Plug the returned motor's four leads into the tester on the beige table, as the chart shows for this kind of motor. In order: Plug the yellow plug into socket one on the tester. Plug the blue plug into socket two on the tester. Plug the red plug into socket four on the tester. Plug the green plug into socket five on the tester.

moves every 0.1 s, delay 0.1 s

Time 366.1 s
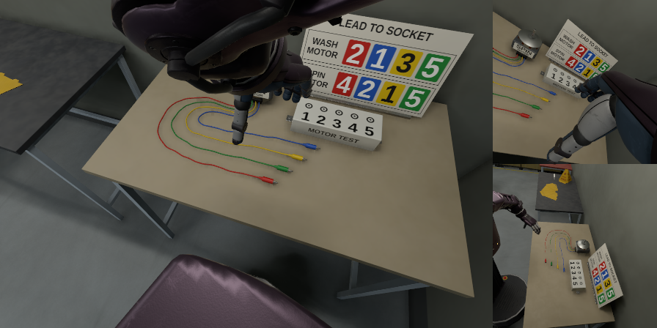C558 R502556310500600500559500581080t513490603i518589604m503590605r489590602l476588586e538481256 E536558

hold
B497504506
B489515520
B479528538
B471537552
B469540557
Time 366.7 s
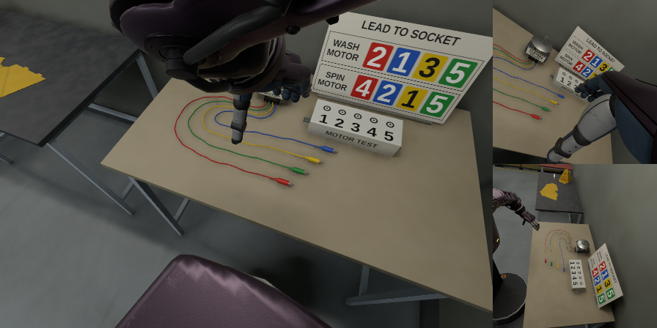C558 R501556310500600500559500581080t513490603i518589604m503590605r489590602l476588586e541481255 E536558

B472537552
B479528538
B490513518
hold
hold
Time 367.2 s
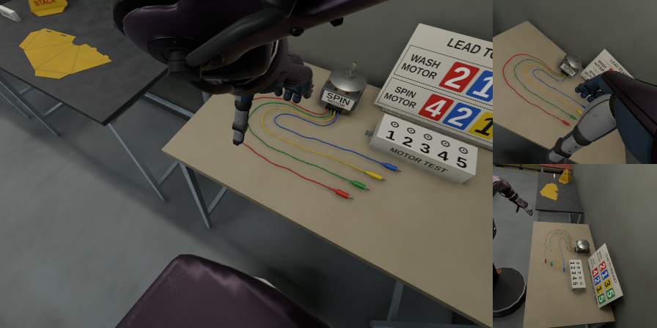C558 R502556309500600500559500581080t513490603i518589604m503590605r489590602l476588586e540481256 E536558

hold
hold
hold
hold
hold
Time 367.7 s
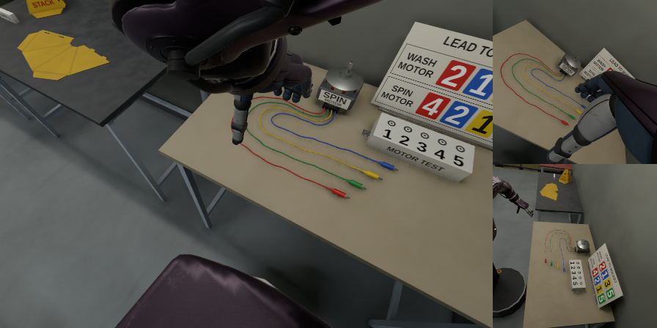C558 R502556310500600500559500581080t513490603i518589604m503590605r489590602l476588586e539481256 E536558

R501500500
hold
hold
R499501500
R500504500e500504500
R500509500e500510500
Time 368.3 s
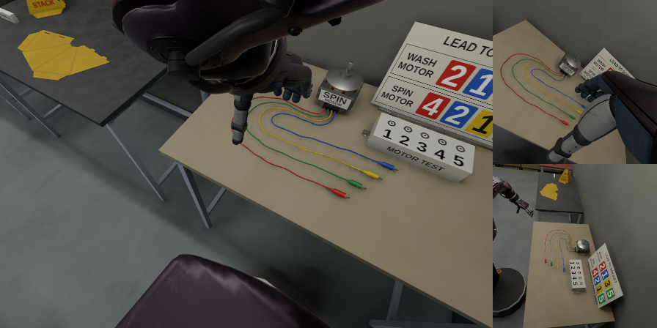C558 R502556310500600500559500581080t513490603i518589604m503590605r489590602l476588586e538481256 E536558

R500515500e500516500
R499520500e500520500
R499524500e499522501
R500528500e499524502
R500526500e499523501
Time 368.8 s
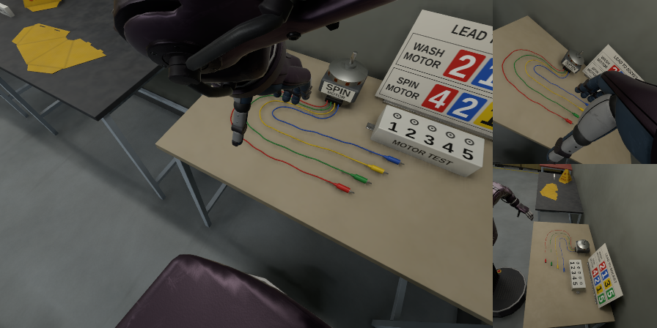C558 R502557310500600500559500581080t513490603i518589604m503590605r489590602l476588586e538481257 E536558

R500525500e499523501
R500521500e500522500
R500522500e500523500
R500522501e500523500
R499524500e500524500
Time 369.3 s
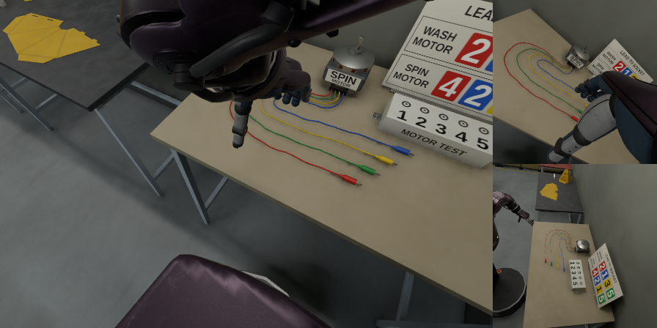C558 R502558310500600500559500581080t513490603i518589604m503590605r489590602l476588586e538482257 E536558

R499524500e500524500
R500524500e500524500
R500523500e500523500
R500522500e500523500
R500522500e500523500
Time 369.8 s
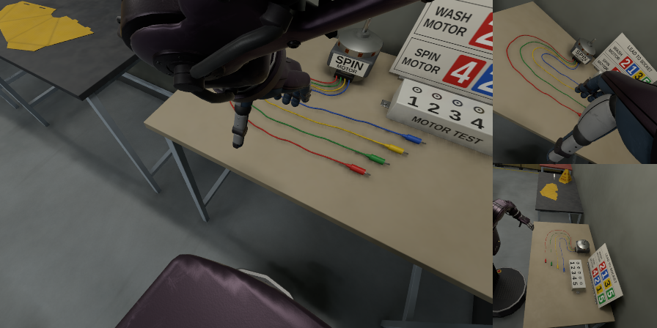C558 R502558310500600500559500581080t513490603i518589604m503590605r489590602l476588586e538482257 E536558

R500523500e500523500
R500523500e500523500
R499522500e500522500
R499522500e500522500
R499521500e500522500
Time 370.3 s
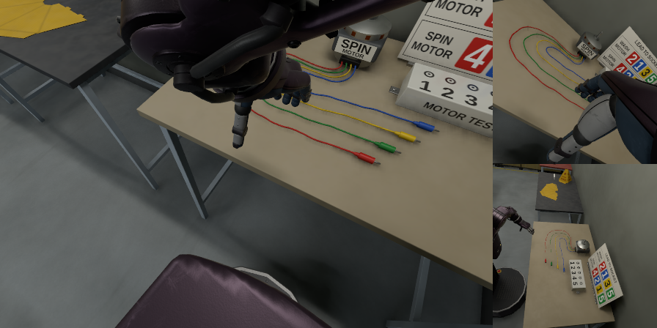C558 R502558310500600500559500581080t513490603i518589604m503590605r489590602l476588586e538482257 E536558

R500522500e500523500
R500522500e500522500
R500521500e500521499
R500517500e501521498
R500511500e502517497
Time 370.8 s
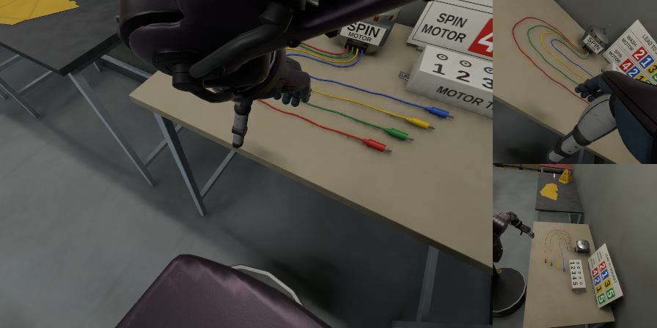C558 R502557309500600500559500581080t513490603i518589604m503590605r489590602l476588586e538481257 E536558

R500506500
hold
hold
R499501500 E496497
E476485
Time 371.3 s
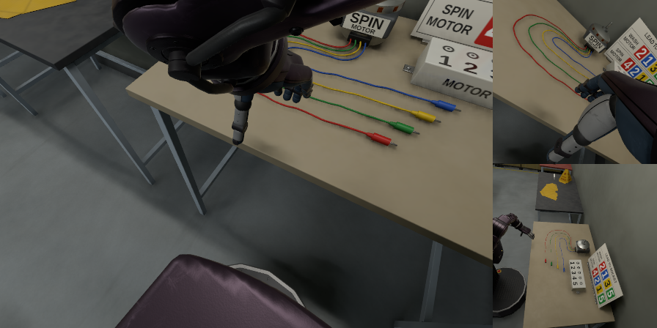C558 R502556309500600500559500581080t513490603i518589604m503590605r489590602l476588586e538481256 E536558

E445466
E411446
E389432
E384429
E400438
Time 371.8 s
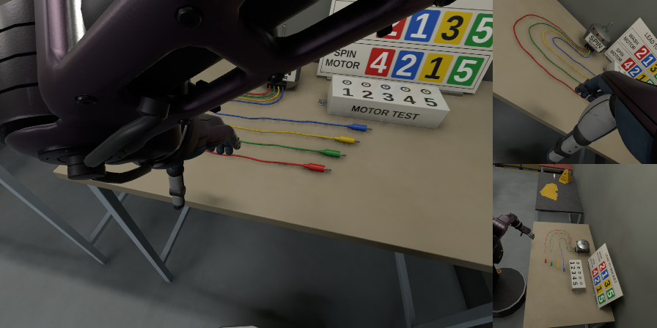C544 R472560301500600500522500598080t513490603i518589604m503590605r489590602l476588586e527485267 E513544

E433459
hold
hold
hold
hold
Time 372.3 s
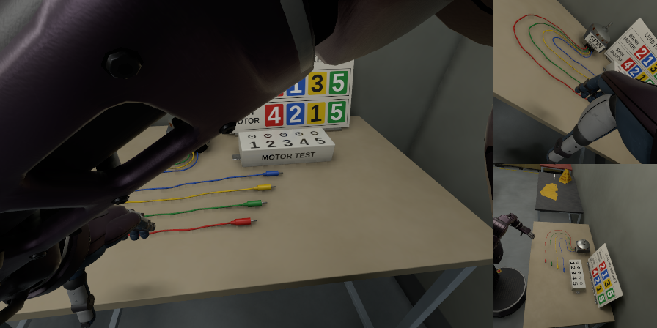C535 R457562292500600500498500600080t513490603i518589604m503590605r489590602l476588586e518487272 E499535

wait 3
Ri499500500m500496500r500499500
Ri498500500m500476497r500485501l500495502
Ri496500500m501455480r500459492l503472506
Ri496500500m501455466r502447467l506450491
Rm501472462r502462457l506452467
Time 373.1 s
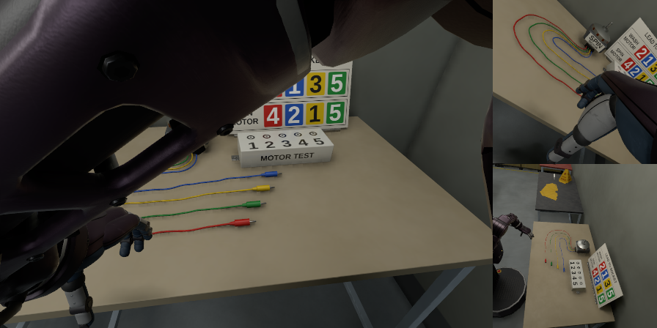C535 R457562292500600500498500600065t513490603i514589604m504547587r490549593l480560591e518487272 E499535

Rr502484463l502472461
Rl501495473
Rm501500497r500500494l500501492
R500500501t500504501i500496501r500500498l501501496
R504501507500500498500t500512501i500488501m500500499e504505509
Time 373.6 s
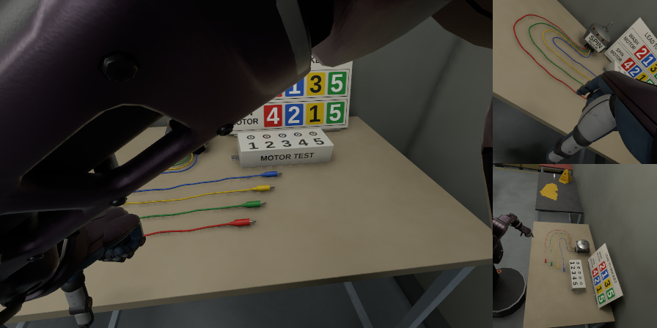C535 R457562292500600500498500600056t513492604i513584605m505537563r492533556l482532551e518488272 E499535

R510503516500499495500t500513501i500488501r500500499e508510520
R518506528501498492500t500513500i500491499e513517533
R525509538501498489500t500511500i500492499e515518533
R528510544501498488500t500513500i500490500e516518529
R529510544501498487500t500513500i500488500e515516523
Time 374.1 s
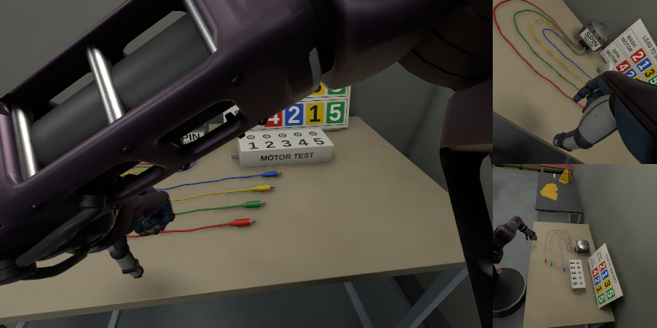C535 R468566309516599501495500600027t513512605i513567605m505537562r492533555l482533550e524495285 E499535

R529511544501498487500t500508499e511511515
R529511544502498487500t500499500i500497500e505505507
R528511544502498487500t500502500i500498500e503504505
R528511543502498487500t501511498i501487497m500500499r500500499e502507508
R529512543501498487500t500502500i500498500m500500501r500501500e501509508
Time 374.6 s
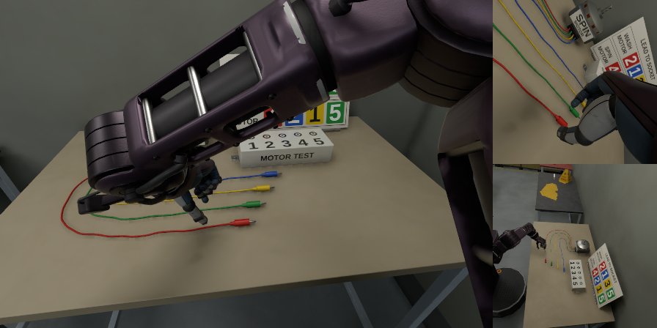C535 R483571331537593504492499600011t513522604i514555604m505537562r492533555l482533550e528499291 E499535

R529511545502498487500t501511498i501489498m500500499r500500499e500511510
R528512544502498487500t499496501i499506501m500500501r500500501e500514513
R528513543502498487500e500516515
R528515543501497487500i499507501e502521518
R527515541501497488500e503524519
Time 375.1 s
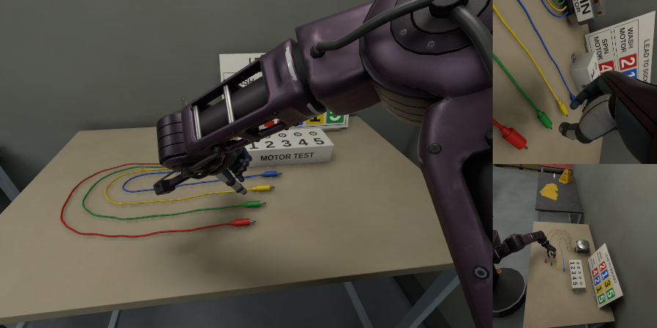C535 R497577351555583506488500599015t513520604i513559605m505537563r492533556l482533550e529506297 E499535

R521515532501498492500e506523517
R514512521e506517512
R506507510501500499500e504510507
hold
hold
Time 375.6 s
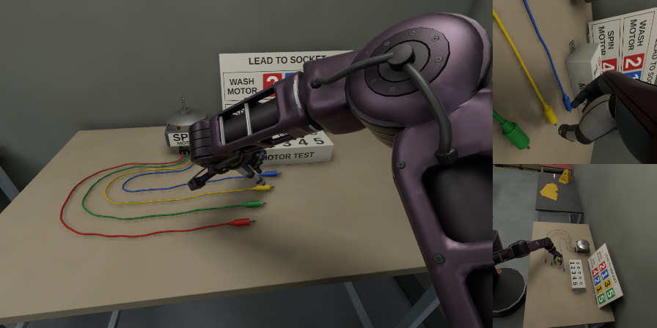C535 R504582361561579507487501599017t513519605i513560605m505537563r492533556l482533550e531514302 E499535

hold
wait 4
R499499498
hold
R499499499
hold
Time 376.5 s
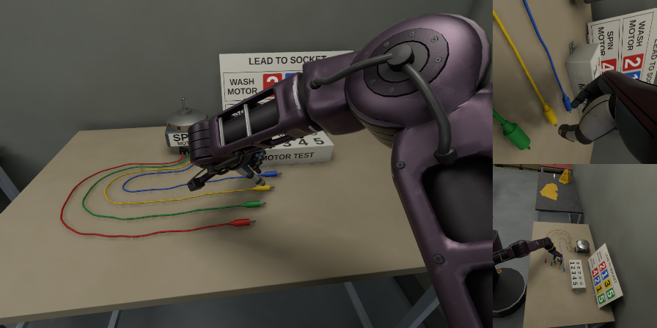C535 R504582361561579508487500599017t513519605i513560605m505537563r492533556l482533550e531514302 E499535

hold
R500506499
R500512499
R500517499
R499518499
R499514499
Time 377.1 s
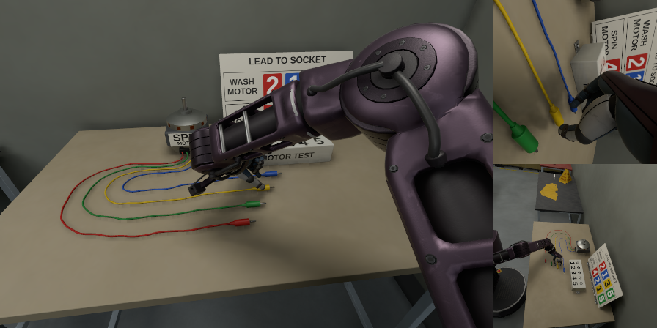C535 R504587361561579508487500599017t513519605i513560605m505537563r492533556l482533550e530517304 E499535

R500509498
R500504499
hold
hold
hold
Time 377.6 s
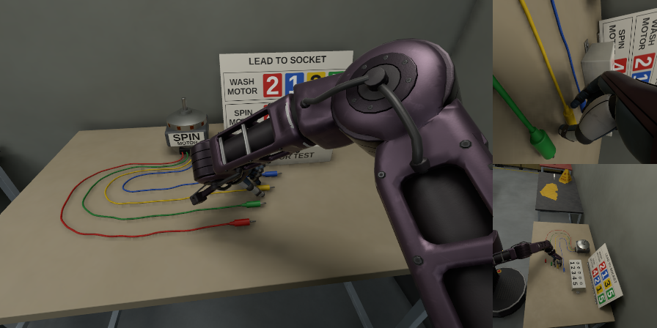C535 R504590361561579508487500599017t513519605i513560605m505537563r492533556l482533550e530518305 E499535

Rt500506500i500495500
hold
Rt500506500i500495500
Rt500505500i500495500
Rt500504500i500495500
Rt500504500i500495500
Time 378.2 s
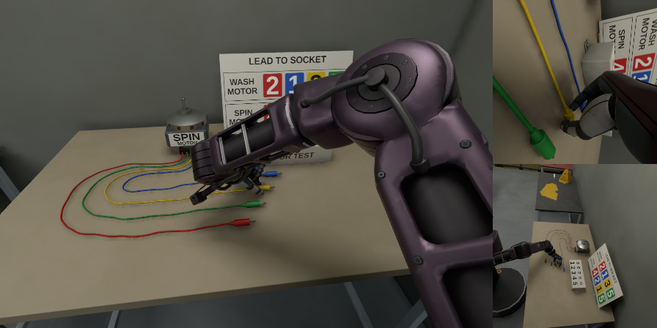C535 R504590361561579508487500599005t513527605i513552606m505537563r492533556l482533550e530518305 E499535

Rt500505500i501494500
Rt500503499i500497499
Rt500507497i501493497m500500498r500501498l500500499
Rt501511496i502489496m500500497r500500497l500500498
R500497499t501512496i502489496
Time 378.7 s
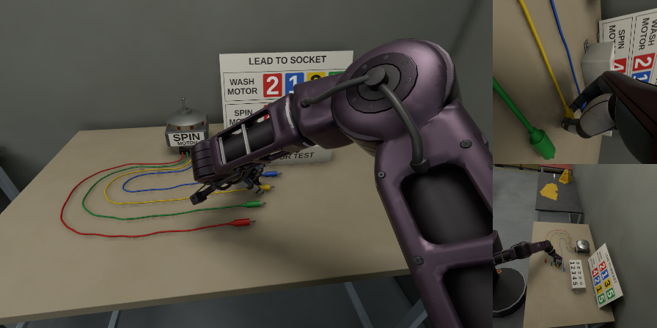C535 R504590361561579508487500599003t513528604i513550605m505537561r492534554l482533549e530518305 E499535

R499493499i502489496m500500497r500500498l501500498
R500487500500501504500m500500497r500500498l501500498
R501481501500501512500r500500498
R503475506500502521500m500500497r500500498l500500498e537492497
R504470513500503528500e549500498
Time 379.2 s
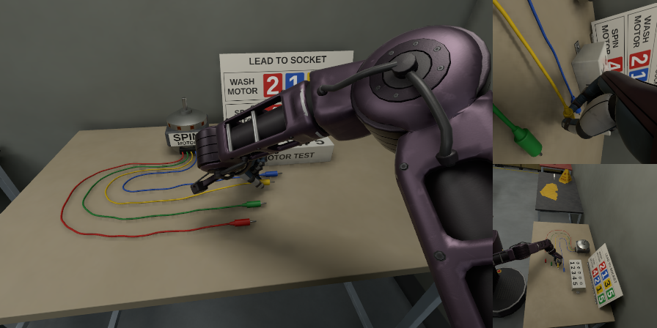C535 R504582362545589507489498599002t513528604i514550605m505537557r492533551l483533546e538515303 E499535

R505469520499504532500m500500497r500500498l500500498
R505472525499504534500
R505474528500504534500
R504478530500504534500t502512496m500501498r500501498l500501499
R503482532500504534500
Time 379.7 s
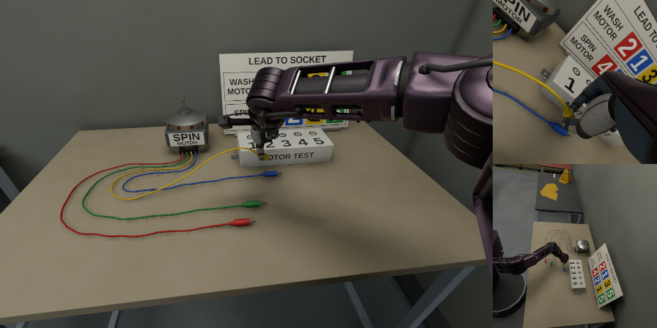C535 R504570374495600504497496600002t513528604i514550605m505537554r492534549l482533544e558520303 E499535

R502485534500504534500
R502487534500504534500
R500489534500504534500
R498493535500504534500r499501499l500501499
R494498535500504534500
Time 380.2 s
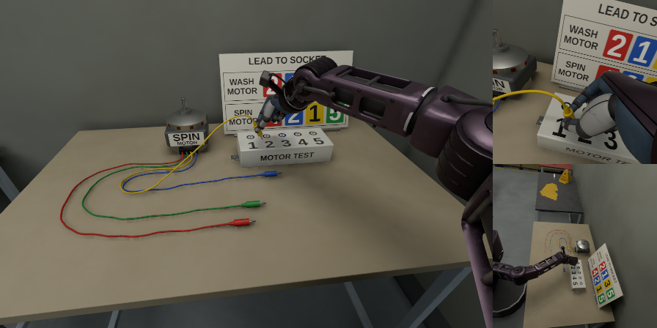C535 R503564391441581505506498600003t513528604i514550605m505538553r492534548l482534543e562536308 E499535

R492504530500503528500
R492511519501502516500
R493511509501501507500
hold
R498501500
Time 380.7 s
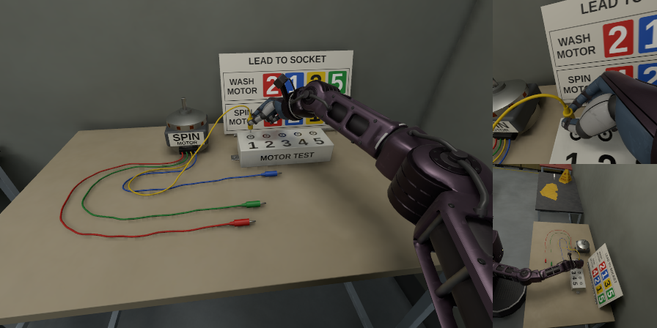C535 R500567401421561507509500600003t513528604i514550605m505538553r491535547l482535543e556548311 E499535

hold
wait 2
R500502498500500501500
R501504498499500502500
R501506499
R500506499
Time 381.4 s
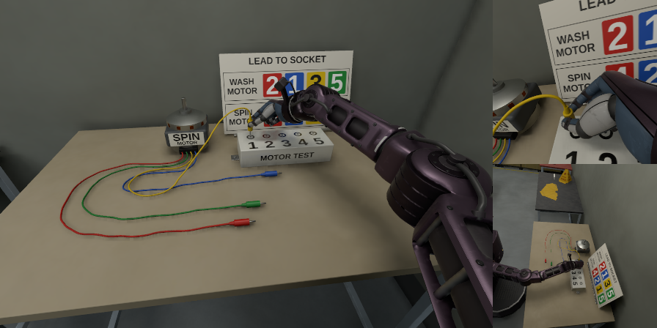C535 R501568401420560507509501600003t513528604i514550605m505538553r491535547l482535543e556549311 E499535

R499506499
R500505499
hold
hold
hold
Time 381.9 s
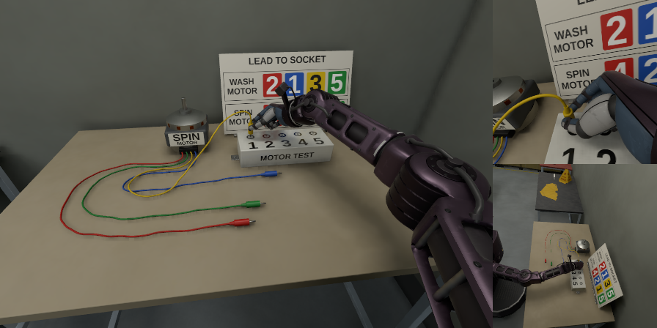C535 R501570401420560507509501600003t513528604i514550605m505538553r491535547l482535543e557550311 E499535

R498500499t503520492i503482492m500500501r500501501l500500501
Rt504529485i505472485
R498502498t504531484i505470483r500501500
R499504498m500500499
R499507499l500500499
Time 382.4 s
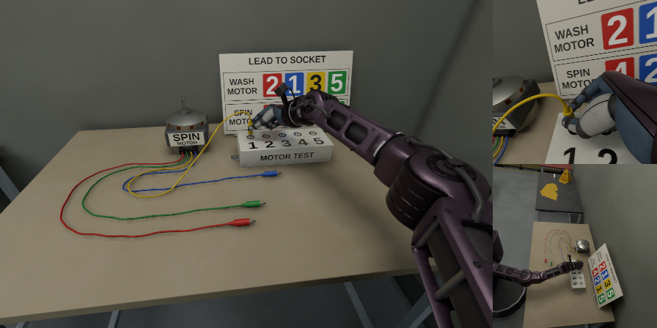C535 R500571401420560507509501600001t513530604i514550605m505538553r491536548l481535543e557550311 E499535

R499509499t505530484
R498510499
R499511499
R498514499
R498515499
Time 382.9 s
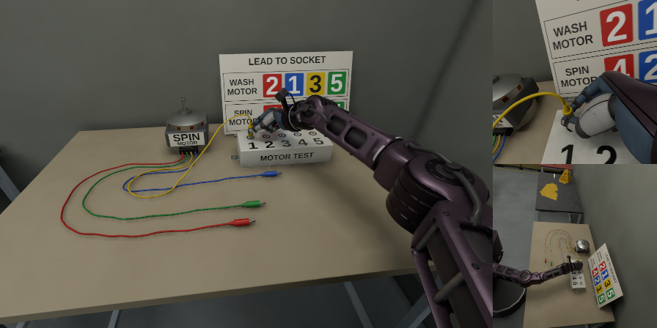C535 R501574401420560508510500600001t516530604i514550605m505538553r491536547l481535543e557552312 E499535

hold
hold
R497510499t501529485
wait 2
R498505499t500516494i502483493
R498500499t500499500i500499500
R499499499t500498500i500502500
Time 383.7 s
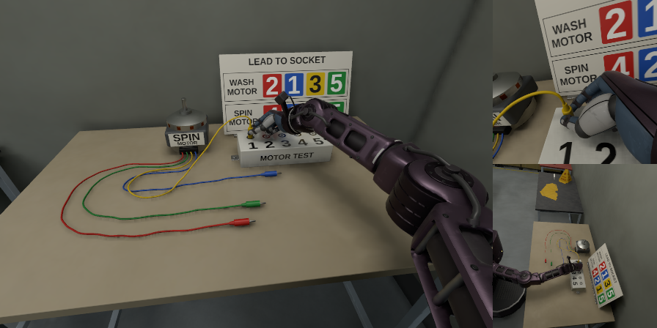C535 R501574401420560507509500600002t516530604i513550605m505538553r491536547l481535543e558552312 E499535

R500499499t501496500i501504500
R504496498t499491500i500508500m500500502r500500501l500500501
R508493498500500498500t497490500i499509500m500499506r500499504l501498504
R511490497500499492500t497493500i499505500m500498506r500499503l501499503
R511490496500498484500t498498500m500499506r500498505l501499505
